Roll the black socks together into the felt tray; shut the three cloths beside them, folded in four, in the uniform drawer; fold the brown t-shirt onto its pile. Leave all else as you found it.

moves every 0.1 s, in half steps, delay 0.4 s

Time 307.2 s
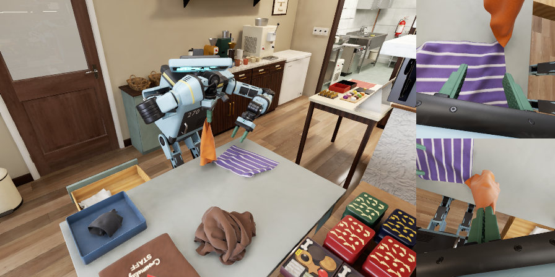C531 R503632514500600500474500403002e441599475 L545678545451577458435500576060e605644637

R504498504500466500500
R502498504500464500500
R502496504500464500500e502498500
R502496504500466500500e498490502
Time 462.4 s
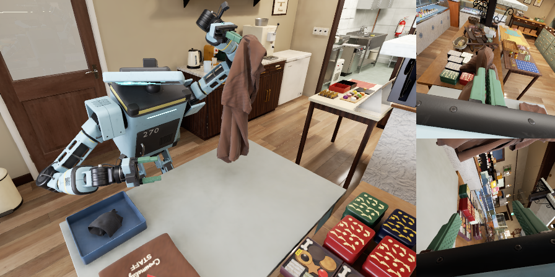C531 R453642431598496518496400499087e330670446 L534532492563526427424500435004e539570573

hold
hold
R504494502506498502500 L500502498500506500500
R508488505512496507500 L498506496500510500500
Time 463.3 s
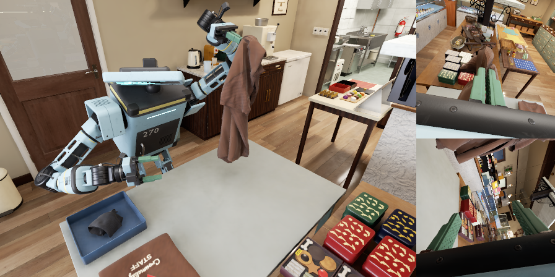C531 R454640432598499520500400494087e330665442 L533533492559526424421500439004e541573574

R517468509525494514497 L499514492500524500500
R517466509527492514500 L499516492500526500500
R519464509529492514500 L499516492500528500500
R521462510531492514500 L499516492500528502500
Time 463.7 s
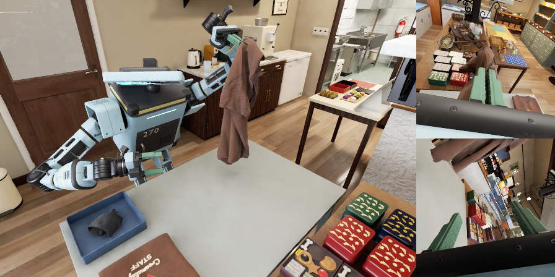C531 R457635433597502523507402480084e332658436 L534535490549526417414500449004e544577575

R521460512531492514497 L497516492498528502500
R521462512531492516500 L497516492498530500500
R521460512531490516500 L499518492500530500500
R521458514533490517500 L498518494500530500500e512528507
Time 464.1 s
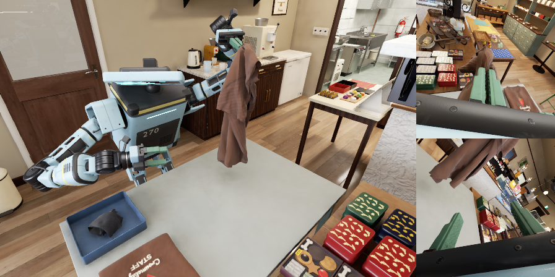C531 R462627436595507530520411459081e339650427 L533539488530526408405500470004e549585577

R521460514533492517497 L496516494500530500500e510526505
R521460512531492516500 L496516494500530500500
R521458512531492514500 L498518494500530500500
R521458512531492514500 L498518494500530500500
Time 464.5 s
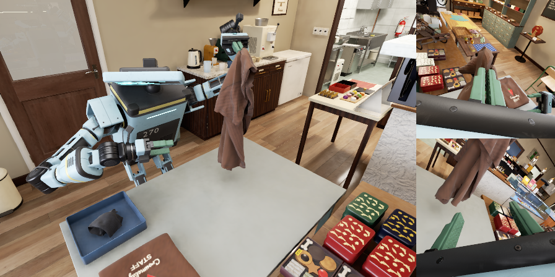C531 R466619438592510538532424443078e346647422 L533543487511526404401500488004e551591578

R521460512531492514497 L498516496500528502500
R519462511529492514500 L496516496500528502500
R517464509527492514500 L496516496500526500500
R517464509527492514500 L498514496500524500500
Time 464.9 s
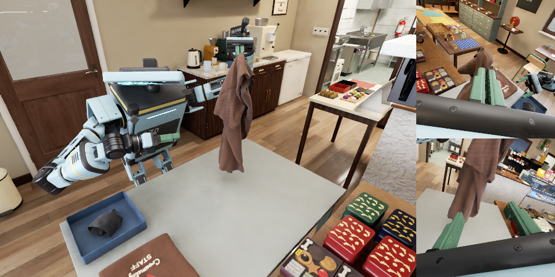C531 R471609441587510547545448428075e358643417 L532547485486526404401500514004e554598577

R517466509525494512497 L498512496500524500500
R515470509523494512500 L498512498498522500500
R514472507521494510500 L498512498500520500500
R512474507519496509500 L498510498500518500500
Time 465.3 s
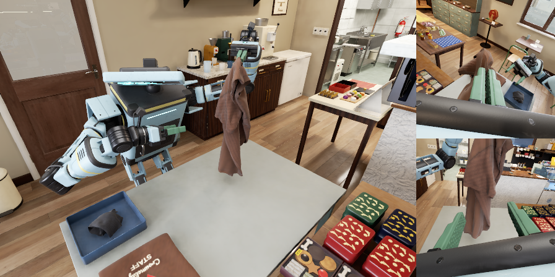C531 R475601443584509554554468422072e365640415 L532550485469526408405500532004e555602575

R510478505516496507497 L498508498500516500500
R508480505514496507500 L498508500500512502500
R508486505510498505500 L498506500500510500500
R504492502506500502500 L500502500
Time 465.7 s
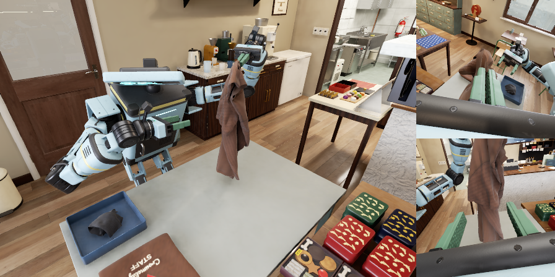C531 R479595445580506560560488421069e372637413 L532553484454526415412500547004e556605570

L500500500500502500500
hold
R500500500
hold
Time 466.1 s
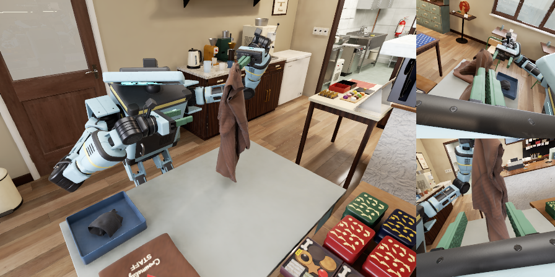C531 R481590446578504562562499422066e376635412 L531555484446526420417500556004e556607567

hold
hold
hold
hold
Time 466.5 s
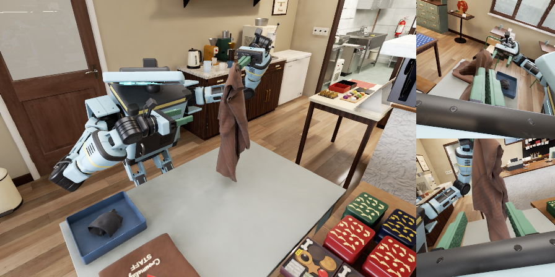C531 R481590446578503562562500422066e376635412 L531555484445526420417500557004e555607567

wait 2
R514498507500498500495
R529496514500496500490
R543494519500494500500e552498500
R551492522500494500495e562498503 Le500496506
